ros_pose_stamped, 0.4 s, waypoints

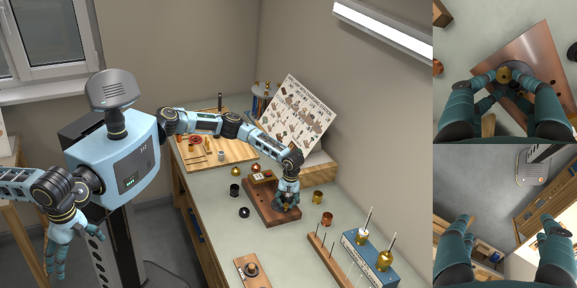R 271 -389 425, 0 0 -100, 0 100 0, 112, tips 19 -66 131, 19 66 131, -19 66 131, -19 -66 131. L 555 383 72, 0 0 -100, -96 -28 0, 20, tips 19 17 132, 19 -20 132, -19 -11 129, -19 9 129. Base. Camera 854 -699 1175, -41 69 -59, 86 51 0
right_pose: {position: {x: 0.2709, y: -0.3892, z: 0.4245}, orientation: {x: 0.000, y: -1.000, z: 0.000, w: 0.001}}
right_gripper: {position: 0.1117}
right_thumb: {thumb_x: 0.0186, thumb_y: -0.0659, thumb_z: 0.1312}
right_index: {index_x: 0.0186, index_y: 0.0657, index_z: 0.1312}
right_middle: {middle_x: -0.0186, middle_y: 0.0657, middle_z: 0.1312}
right_ring: {ring_x: -0.0186, ring_y: -0.0657, ring_z: 0.1312}
left_pose: {position: {x: 0.5553, y: 0.3832, z: 0.0723}, orientation: {x: 0.799, y: -0.601, z: 0.000, w: 0.000}}
left_gripper: {position: 0.0201}
left_thumb: {thumb_x: 0.0188, thumb_y: 0.0166, thumb_z: 0.1318}
left_index: {index_x: 0.0186, index_y: -0.0197, index_z: 0.1315}
left_middle: {middle_x: -0.0186, middle_y: -0.0105, middle_z: 0.1290}
left_ring: {ring_x: -0.0186, ring_y: 0.0093, ring_z: 0.1293}
base: {forward: 0.0000, left: 0.0000, turn_left: 0.000}

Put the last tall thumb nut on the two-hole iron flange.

right_pose: {position: {x: 0.2712, y: -0.3891, z: 0.4245}, orientation: {x: 0.000, y: -1.000, z: 0.000, w: 0.001}}
left_pose: {position: {x: 0.5573, y: 0.3837, z: 0.0716}, orientation: {x: 0.764, y: -0.645, z: 0.000, w: 0.000}}
left_gripper: {position: 0.0039}
left_thumb: {thumb_x: 0.0189, thumb_y: 0.0028, thumb_z: 0.1269}
left_index: {index_x: 0.0196, index_y: 0.0017, index_z: 0.1229}
left_middle: {middle_x: -0.0186, middle_y: 0.0001, middle_z: 0.1245}
left_ring: {ring_x: -0.0186, ring_y: -0.0014, ring_z: 0.1243}
